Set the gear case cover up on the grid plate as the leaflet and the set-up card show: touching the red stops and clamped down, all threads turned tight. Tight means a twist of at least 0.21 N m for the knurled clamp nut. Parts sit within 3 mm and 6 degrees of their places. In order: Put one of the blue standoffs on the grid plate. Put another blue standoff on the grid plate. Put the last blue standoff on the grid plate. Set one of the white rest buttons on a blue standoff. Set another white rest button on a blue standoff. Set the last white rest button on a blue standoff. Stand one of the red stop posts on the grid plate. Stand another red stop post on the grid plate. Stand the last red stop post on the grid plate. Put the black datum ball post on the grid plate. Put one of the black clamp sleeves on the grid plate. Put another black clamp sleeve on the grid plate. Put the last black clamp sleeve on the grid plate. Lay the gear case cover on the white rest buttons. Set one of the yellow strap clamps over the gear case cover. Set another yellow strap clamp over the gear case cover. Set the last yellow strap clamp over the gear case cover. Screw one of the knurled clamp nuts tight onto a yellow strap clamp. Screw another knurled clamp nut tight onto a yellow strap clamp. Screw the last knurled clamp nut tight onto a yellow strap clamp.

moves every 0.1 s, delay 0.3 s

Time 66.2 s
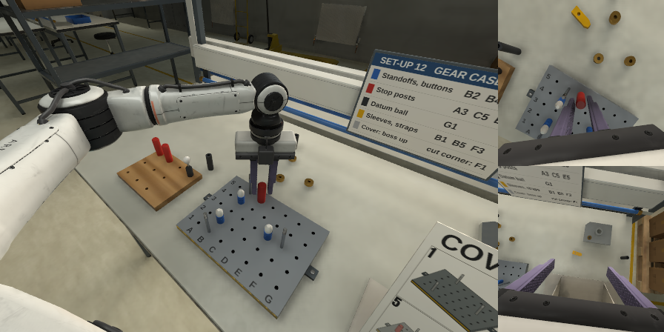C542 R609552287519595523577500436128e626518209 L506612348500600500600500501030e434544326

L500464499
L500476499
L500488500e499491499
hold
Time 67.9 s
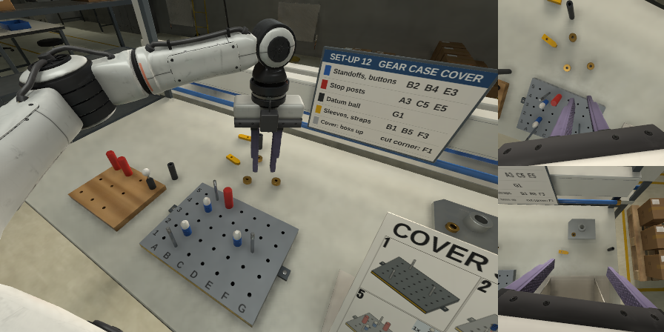C542 R609552286519595523577500436128e626518209 L506591348499600500600501500030e435534326

hold
L489501503500500500510
L476501507
L461502511
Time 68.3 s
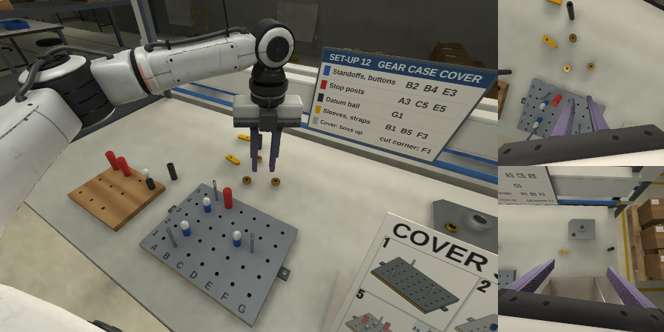C542 R609552287519595523577500436128e626518209 L506591348500600500600500501030e435534326

L450502515
L444502517
L442503517e458502487
L441503516500501500500e460501485
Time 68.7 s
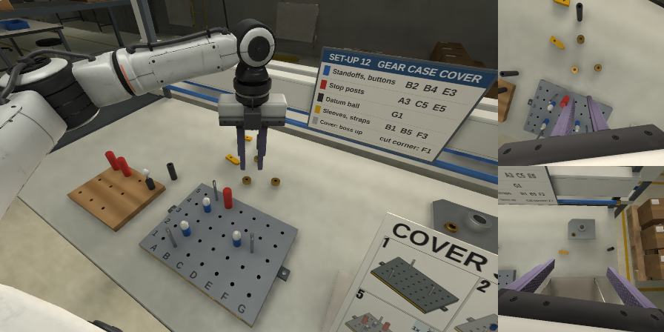C542 R609552287519595523577500436128e626518209 L493592352500600500600500501035e421536324

L441503517e463499483
L441503517
L442502517
L442502517
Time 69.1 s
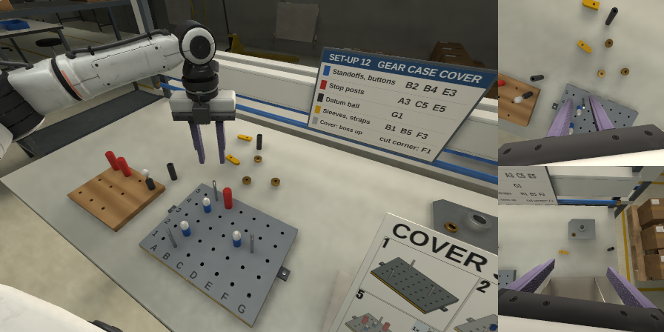C542 R609553287519595523577500436128e626519209 L467593359501600500600499500040e403537317

L441503517
L441503517500501501500
L441503517
L441503518e490498491
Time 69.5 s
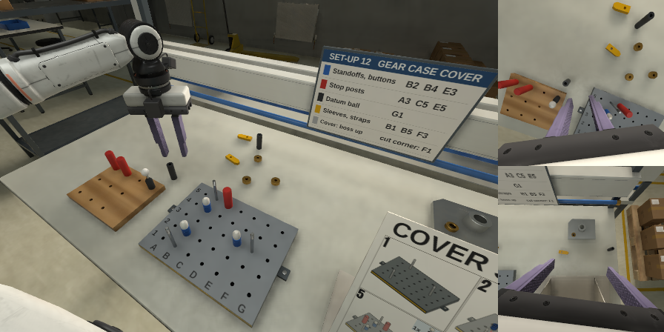C542 R609552287519595523577500436128e626518209 L441594367501600500600499500040e391538310

L441503518e493498494
L442502517e497497497
L444504516
L453506514
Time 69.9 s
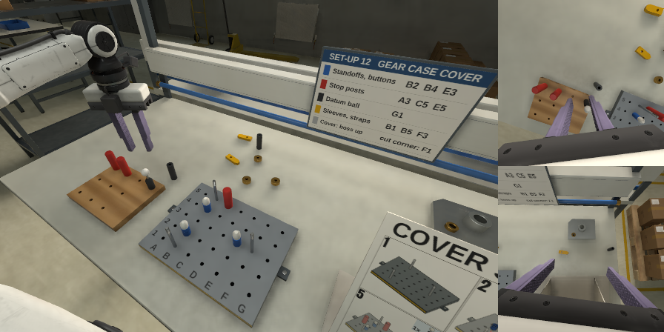C542 R609552287519595523577500436128e626518209 L419595374501600499600499499040e387538306

L465509511
L481515507
L494518504
L500512502
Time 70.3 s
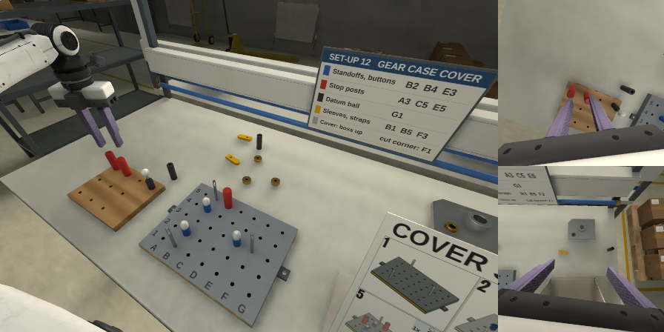C542 R609552287519595523577500436128e626518209 L393598381501600499600499499040e388538307

hold
L500500500
hold
hold
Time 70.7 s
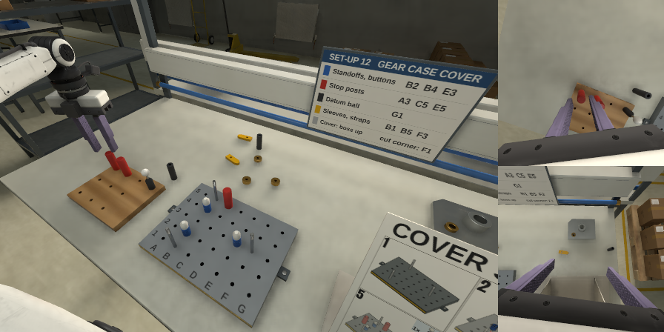C542 R609552287519595523577500436128e626518209 L390604382500600500600500499040e388540307

hold
hold
L501511499
L501521499
L500521499
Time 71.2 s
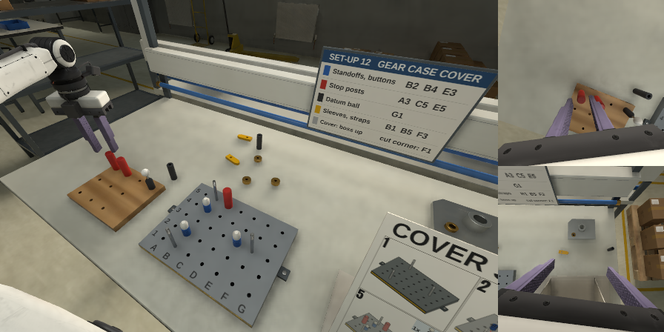C542 R609552287519595523577500436128e626518209 L390604382500600500600500499040e388540307

L500514500
L500507500
hold
hold
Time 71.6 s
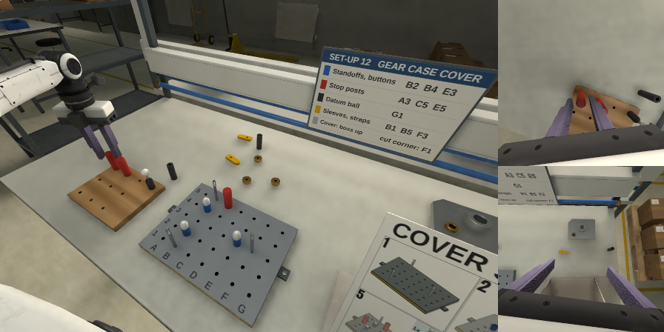C542 R609552287519595523577500436128e626518209 L390611382500600500600500499040e388542307

L500500500500500500460
hold
hold
hold
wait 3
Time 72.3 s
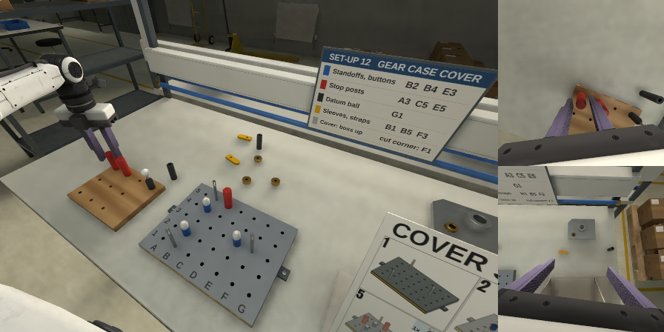C542 R609552287519595523577500436128e626518209 L390612382500600500600500499034e388543307

hold
L501489500
L501475500
L503459499
L508448496
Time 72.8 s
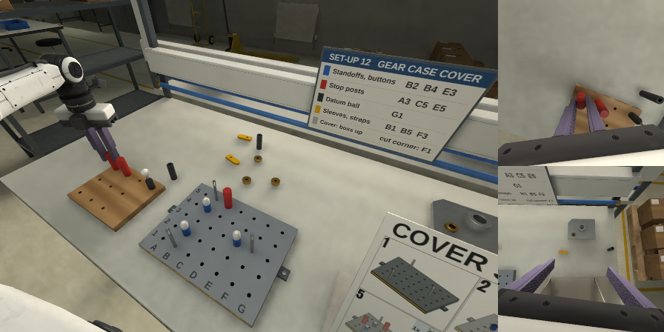C542 R609552287519595523577500436128e626518209 L390612382500600500600500499022e388542307

L519446491e499482499
L531452486e498484497
L543466481e497491496
L551480478e497497496
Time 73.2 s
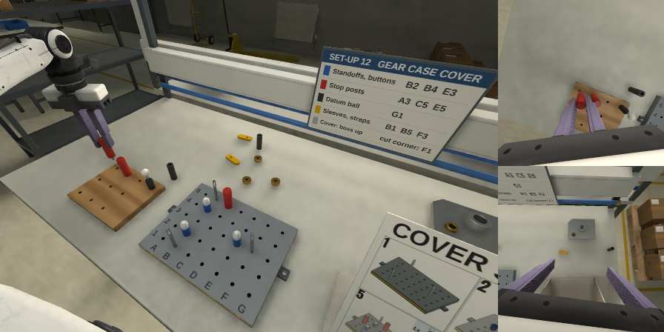C542 R609552287519595523577500436128e626518209 L393593381500600500600500499022e387536306

L555492476e499500499
L557499475e503501503
L558503475e505501504
L558503475
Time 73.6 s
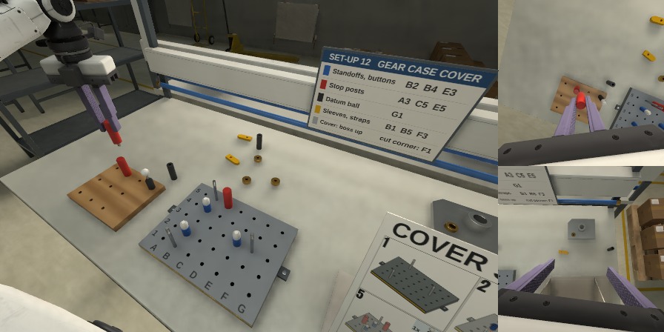C542 R609552287519595523577500436128e626518209 L409580373499600501600501499022e386534305

L558503475
L559504474
L559504475
L558504475e525495517
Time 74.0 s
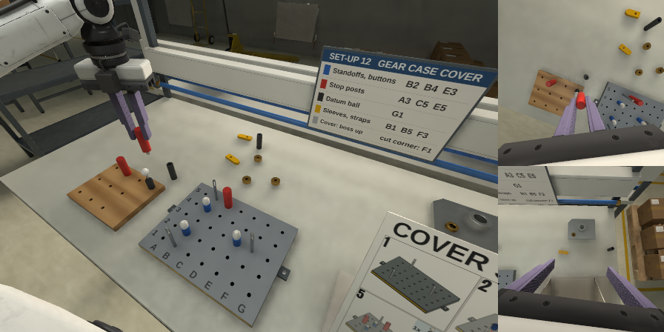C542 R609552287519595523577500436128e626518209 L437580361499600501600501499022e390533308

L558504475
L558503475
L557503475
L557505475
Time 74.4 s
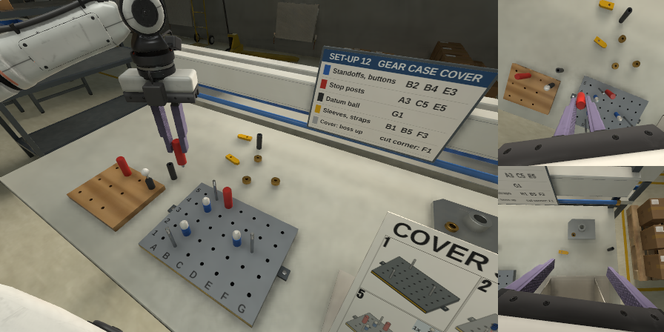C542 R609552287519595523577500436128e626518209 L462581350499600500600501499022e401532316

L554515476
L548526479e536507511
L535539485e525513507
L521547491e514520504
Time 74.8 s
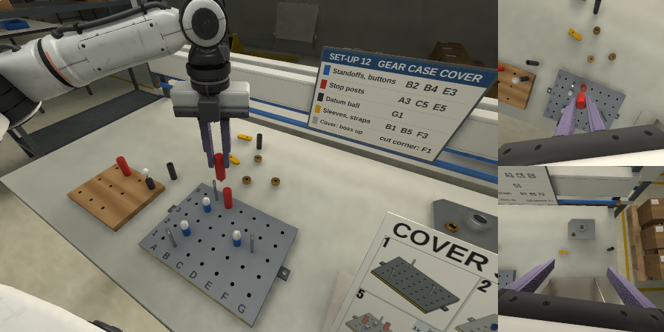C542 R609552287519595523577500436128e626518209 L487584339499600500600501499022e418532323

L509541496e504519502
L502528499e500512500
L500514500
hold
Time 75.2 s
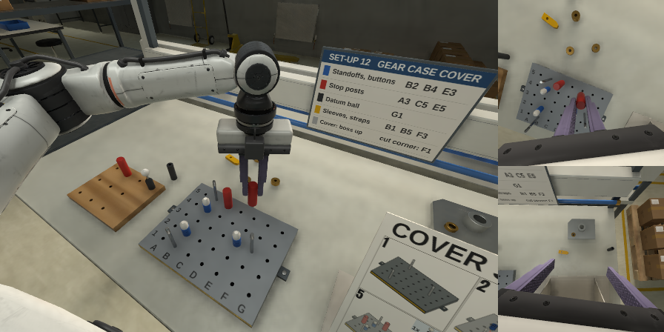C542 R609552287519595523577500436128e626518209 L500601333499600500600501499022e426539325

hold
hold
hold
hold
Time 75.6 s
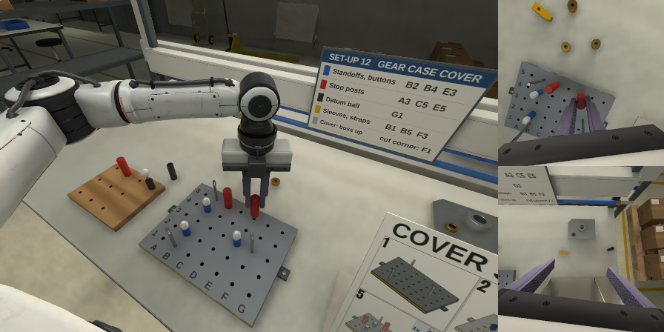C542 R609552287519595523577500436128e626518209 L501606333500600500600500499022e426541325

hold
L499501500
L499502500499500500500
L499504500
L500504500
L500505500
L500505500
L500505500
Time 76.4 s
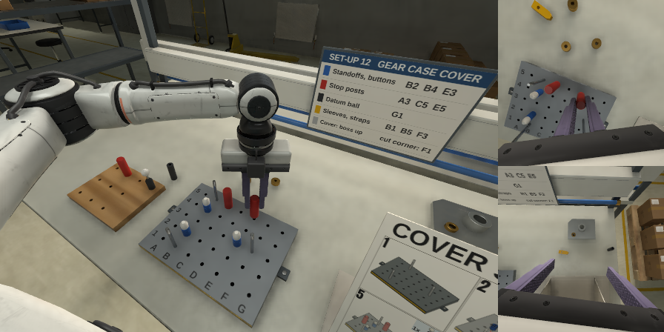C542 R609552287519595523577500436128e626518209 L500608333500600499600500499022e426542325

L500505500
L500505500
L500504500
L500504500500500500510
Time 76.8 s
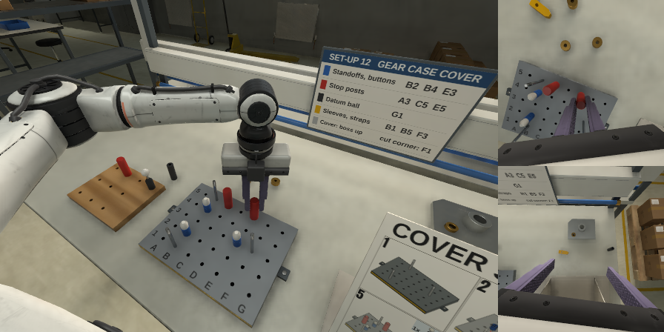C542 R609552287519595523577500436128e626518209 L500610333500600499600500499022e426543325

L500502500500500500508
hold
hold
hold
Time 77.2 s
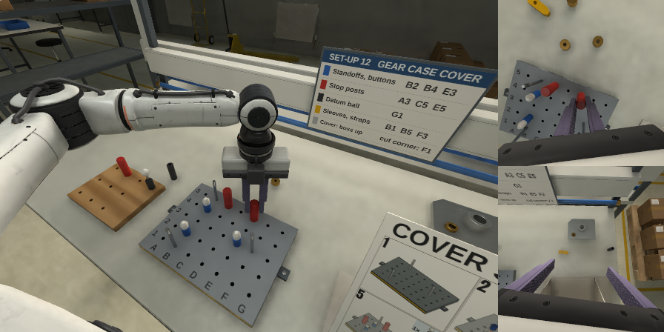C542 R609552287519595523577500436128e626518209 L500612333500600499600500499022e426544325

hold
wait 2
L500488500
L499474501
L495458502
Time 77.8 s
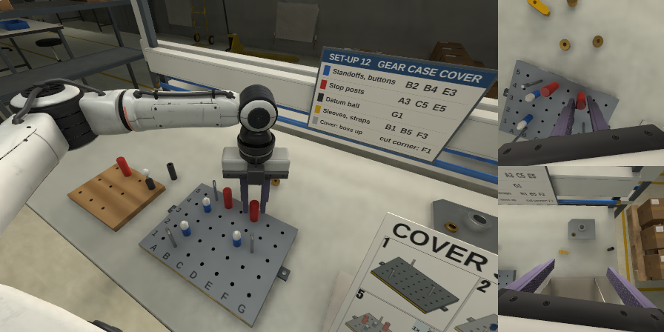C542 R609552287519595523577500436128e626518209 L500612333500600499600500499030e426544325

L488448505
L473454511
L458468517500500500510e466485490
L448486522
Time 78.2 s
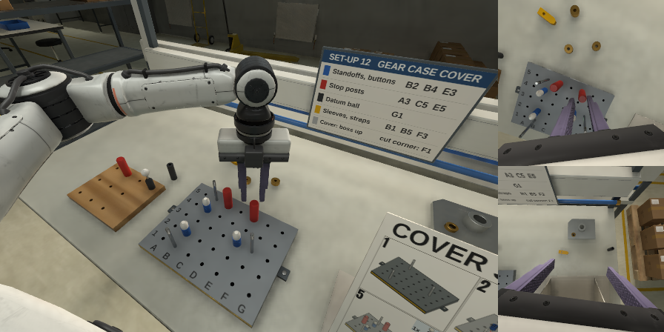C542 R609552287519595523577500436128e626518209 L498595334500600499600500499030e424537325

L443500524
L441507525
L442508525
L442508525
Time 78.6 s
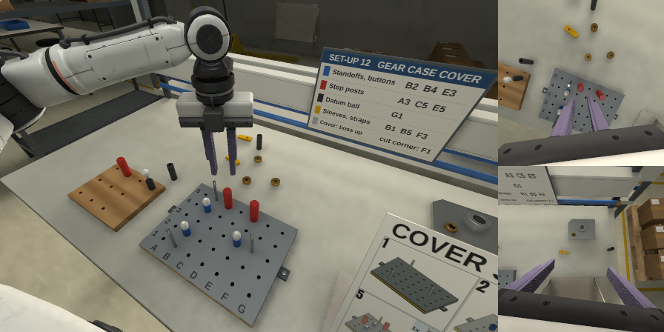C542 R609552287519595523577500436128e626518209 L477587343501600499600499499030e407534319

L441508525e472501480
L441507525
L442507524
L442508524501500501500
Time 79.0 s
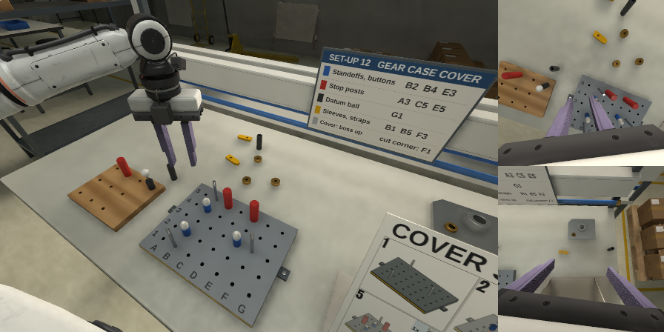C542 R609552287519595523577500436128e626518209 L451590354501600499600499499040e392536310

L442508525
L442507525
L443508524
L451510521e499499498
